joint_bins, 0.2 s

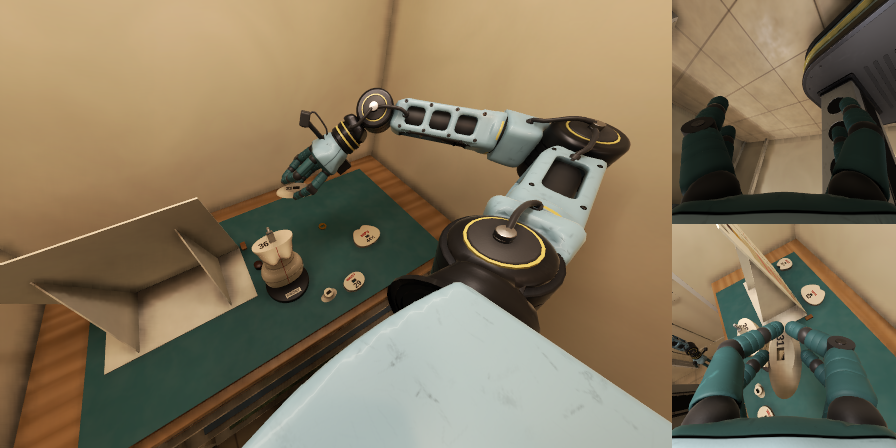R joints 79 98 -76 122 -52 50 -123, 441 -265 1154, 42 68 -61, 75 -63 -19, 0, tips 19 -8 130, 19 9 130, -19 27 131, -19 -25 131. L joints -7 21 -83 25 -86 21 -58, -79 289 505, -42 -12 -90, 62 -76 -19, 112, tips 19 66 131, 19 -66 131, -19 -66 131, -19 66 131. Torso joints 782. Base. Head -46 50. Camera 104 -56 1478, 44 -46 -77, -72 -70 0

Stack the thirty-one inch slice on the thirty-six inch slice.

127 108 132 131 128 135 126 1 128 128 128 128 128 128 128 128 128 128 128 128 128 128 128 128 128 128 128 255 128 128 128 128 128 128 128 128 128 128 128 128 128 128 128 128 128 128
